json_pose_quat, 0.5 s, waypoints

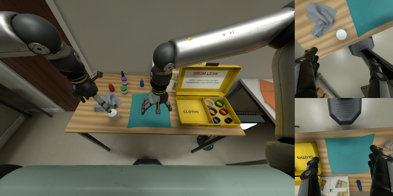R 408 -47 198, 0 0 -100, 0 100 0, 126, tips 0 -75 145, 23 74 147, 0 74 147, -23 74 147. L 401 246 261, -1 -1 -100, -51 -86 1, 126, tips 0 76 145, 23 -74 147, 0 -74 147, -23 -74 147. Base. Head 0 52. Camera 130 1 653, 61 0 -79, 0 -100 0
{"right": {"position": [0.408, -0.047, 0.198], "rotation": [0.001, 0.000, -1.000, 0.001], "gripper": 0.126, "thumb": [0.000, -0.075, 0.145], "index": [0.023, 0.074, 0.147], "middle": [0.000, 0.074, 0.147], "ring": [-0.023, 0.074, 0.147]}, "left": {"position": [0.401, 0.246, 0.261], "rotation": [0.005, 0.965, -0.262, -0.002], "gripper": 0.126, "thumb": [0.000, 0.076, 0.145], "index": [0.023, -0.074, 0.147], "middle": [0.000, -0.074, 0.147], "ring": [-0.023, -0.074, 0.147]}, "base": [0.000, 0.000, 0.000], "head": [0.002, 0.906]}

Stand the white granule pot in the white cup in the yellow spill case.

{"right": {"rotation": [0.001, 0.000, -1.000, 0.000]}, "left": {"position": [0.417, 0.241, 0.226], "rotation": [0.002, 0.975, -0.222, -0.005], "gripper": 0.110, "thumb": [0.000, 0.063, 0.145], "index": [0.023, -0.062, 0.147], "middle": [0.000, -0.062, 0.147], "ring": [-0.023, -0.062, 0.147]}}
